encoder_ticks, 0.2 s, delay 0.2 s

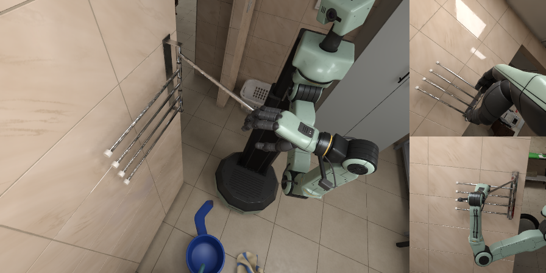R joints -15 62 114 -109 -99 4, 502 -139 1441, -6 -70 -71, -7 -71 70, 60, tips 20 17 149, 27 96 150, 5 96 150, -16 96 145. Torso joints 620. Camera 893 -164 1931, -54 -18 -82, -41 91 7
1882,2755,3346,805,916,2095,60,20,17,149,27,96,150,5,96,150,-16,96,145,620

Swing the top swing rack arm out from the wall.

1783,2717,3492,677,1003,1991,60,20,16,149,27,95,150,5,96,150,-16,96,145,620
